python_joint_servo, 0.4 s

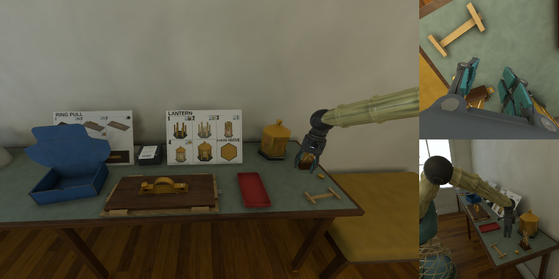R joints 151 44 6 104 -52 -55 57, 687 -485 855, 0 0 -100, 64 77 0, 52. Torso joints 479. Camera 140 -7 1350, 85 -5 -52, -6 -100 0
arm.servo_j([2.631, 0.760, 0.107, 1.821, -0.915, -0.967, 0.998])
arm.gripper.move(0.052)
torso.move(0.479)

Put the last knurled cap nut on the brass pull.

arm.servo_j([2.622, 0.836, 0.129, 1.771, -0.966, -1.023, 0.682])
torso.move(0.477)
